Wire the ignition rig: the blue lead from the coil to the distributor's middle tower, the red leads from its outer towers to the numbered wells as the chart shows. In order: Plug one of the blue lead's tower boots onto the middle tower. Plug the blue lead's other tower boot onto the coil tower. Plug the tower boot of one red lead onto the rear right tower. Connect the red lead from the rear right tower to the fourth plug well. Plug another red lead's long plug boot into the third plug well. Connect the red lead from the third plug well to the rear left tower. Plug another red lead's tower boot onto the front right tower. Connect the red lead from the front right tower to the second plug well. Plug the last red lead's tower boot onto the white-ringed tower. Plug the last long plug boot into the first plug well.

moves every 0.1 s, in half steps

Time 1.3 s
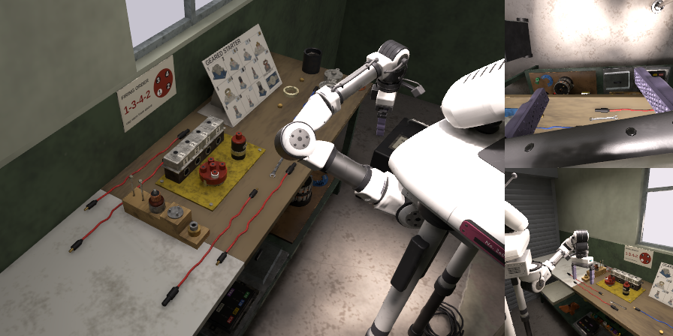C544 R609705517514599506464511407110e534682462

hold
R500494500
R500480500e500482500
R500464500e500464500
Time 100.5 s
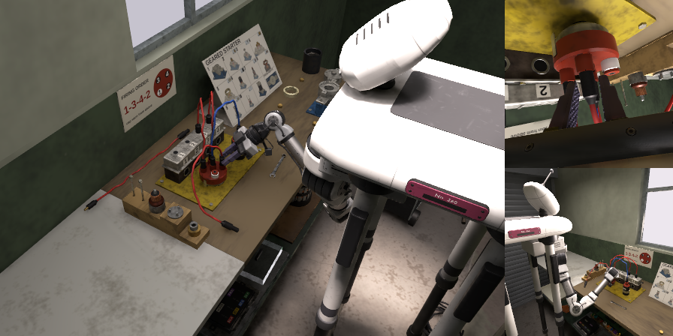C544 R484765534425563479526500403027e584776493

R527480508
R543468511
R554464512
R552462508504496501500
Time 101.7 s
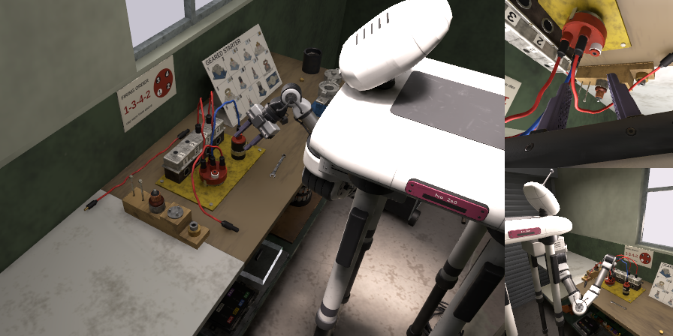C544 R500741531435575485563542434047e596759507

R493462474543456494500
R491466473542454492500e518428548
R491468473539454493500e518422548
R491472473539452493500
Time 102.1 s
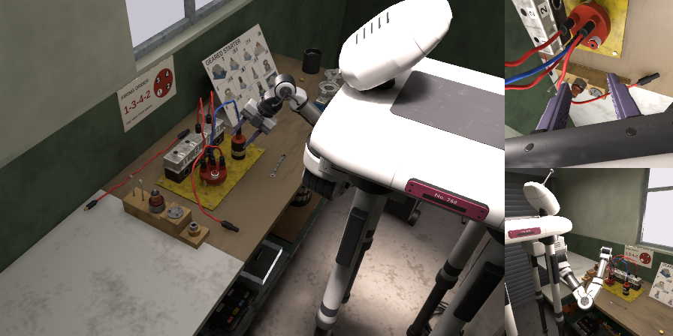C544 R499733525443582489581552473047e599745517

R490474471537452491500
R490476471536450490500e495434539
R490480471535450492500e498424534
R491484473533450490500e492432532
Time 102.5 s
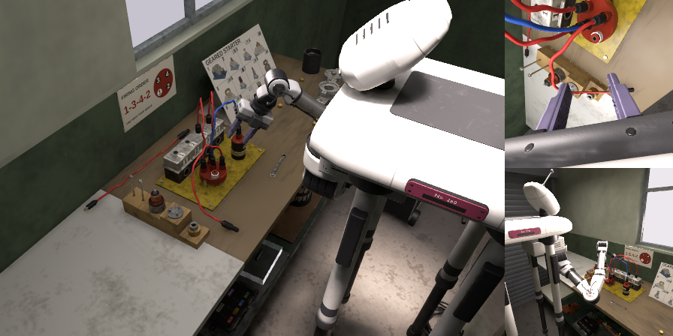C544 R496729519452587493586548517047e598731525

R491486470532448489500e478448531
R489488468532448489500e478436528
R491490470530446488500e487424526
R491494470528446487500
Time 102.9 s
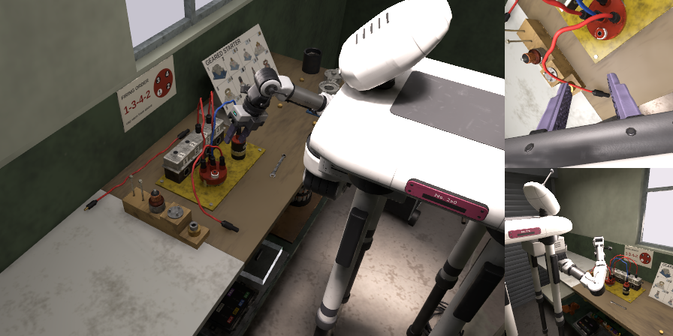C544 R495726513461592497574533558047e594717532

R491496470527446486500
R489498468526446487500e471430518
R491500470524444486500e475430516
R492502468522444485500
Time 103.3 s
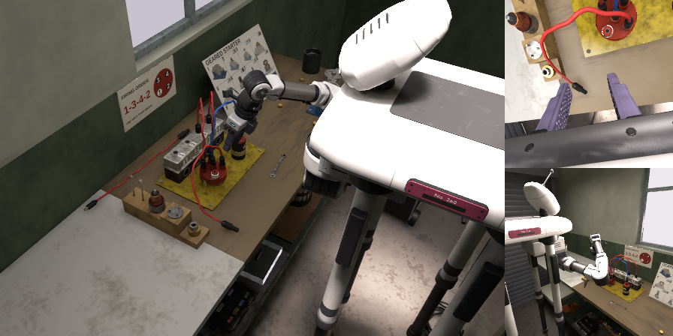C544 R493725506471596502547513587047e588704536

R491506470521444483500
R491510470518444484500e461444510
R492510468516444482500e458440508
R494512469516442482500e453458508
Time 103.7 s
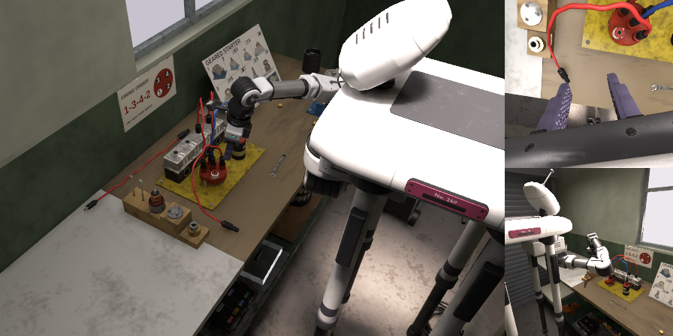C544 R491727500482598506509496600047e578693538

R491514470515442481500e443476511
R492518471513442480500e453450504
R494520469511442480500e449454500
R496522469509442479500e445472502
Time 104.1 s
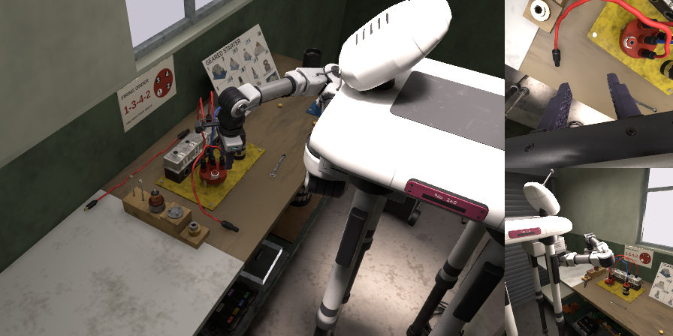C544 R489731494492599510466488593047e567685539

R494526469506442479500e436494503
R492530471506442479500e440478498
R494532472505442478500e439468493
R497534472505444478500e439476493
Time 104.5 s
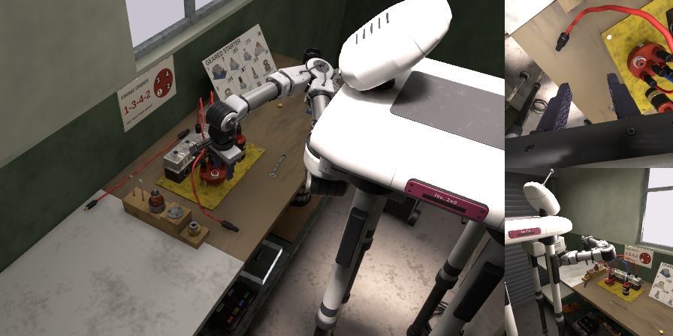C544 R488737488503599514429492570047e554681539

R495536471502444478500e433504495
R496540473500442477500e433514495
R497544475497442475500e434518493
R497546475497444475500e435504489
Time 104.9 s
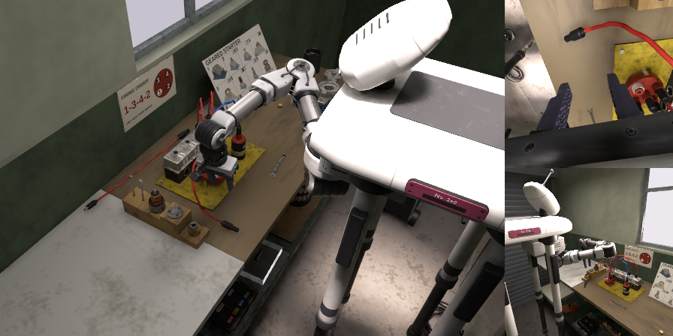C544 R487744483512598517408504540047e541682538

R497548475494444475500e437490483
R499550479494444475500
R502554481493444474500
R502556484491448475500
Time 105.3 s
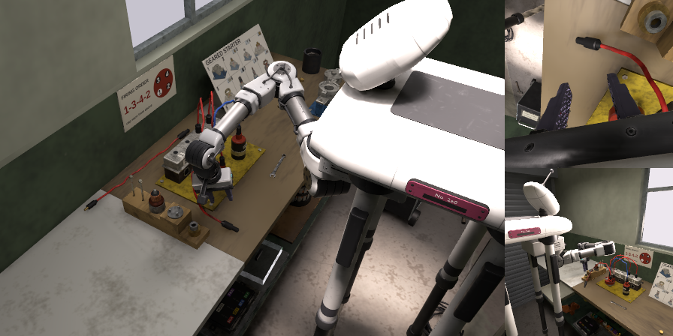C544 R487754478523595521403523500047e528683535

R504556488490452477500
R506552492492464481500
R508546499497482490500
R506532502500494497500
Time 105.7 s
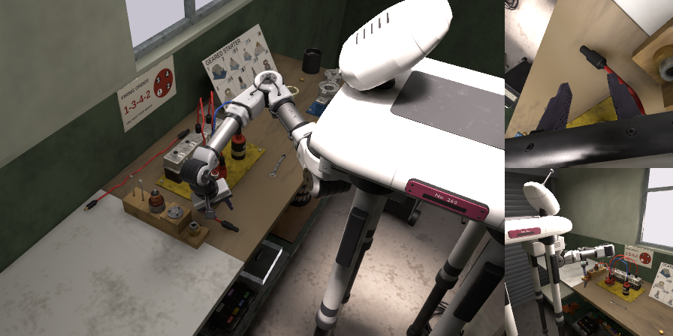C544 R488765475531592523412537470047e521690534

R503514502
hold
R500500500
hold
R500502500498496499492
